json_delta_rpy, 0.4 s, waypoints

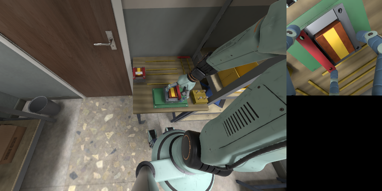R 287 -34 950, 3 29 -96, 91 40 15, 111, tips 0 -71 146, 44 25 148, -59 34 147. Base. Camera 34 202 1492, 42 -6 -91, -13 -99 0

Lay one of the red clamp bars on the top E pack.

{"arm": {"position": {"x": 0.7, "y": 5.9, "z": -5.7}, "rotation": {"roll": -0.2, "pitch": -0.2, "yaw": -0.2}, "grip": 0.68, "thumb": {"thumb_x": 1.0, "thumb_y": 11.1, "thumb_z": 2.0}, "index": {"index_x": -0.3, "index_y": 0.1, "index_z": 0.1}, "middle": {"middle_x": 11.7, "middle_y": -13.9, "middle_z": 1.8}}, "base": {"forward": 0.0, "left": -0.2, "turn_left": 0.0}}
